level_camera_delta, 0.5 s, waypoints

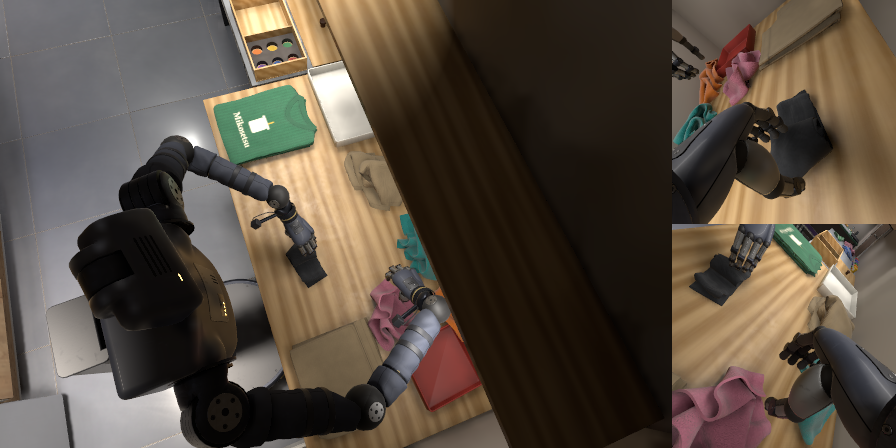R 276 1223 201, 0 100 0, -46 0 89, 55, tips 15 12 124, 21 81 125, 4 82 125, -12 82 122, -28 84 109. L -35 1315 363, 3 100 -2, -65 3 76, 66, tips 15 -7 125, 21 -87 125, 4 -87 125, -13 -88 122, -27 -88 110. Base. Camera 2136, 7 95 32, 100 -7 0

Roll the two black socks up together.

R500500500500500500501t500500500i500500500m500500500r500500500l500500500 L501535500497499497494t500495500i500504500m500502500r500504500l500503500
